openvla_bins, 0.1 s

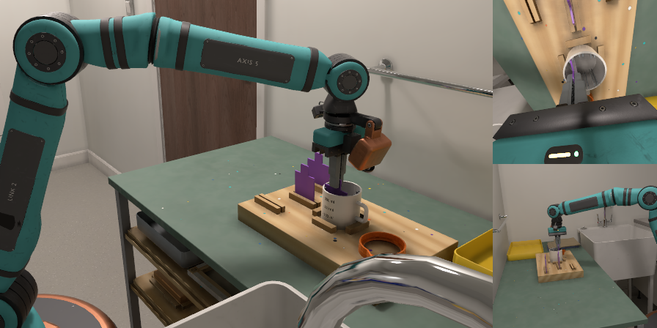R 192 36 1061, 0 93 37, 80 -23 56, 2. Base. Camera 574, -1 -93 -37

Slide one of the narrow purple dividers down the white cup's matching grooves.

128 129 128 128 128 128 40 128 128 128
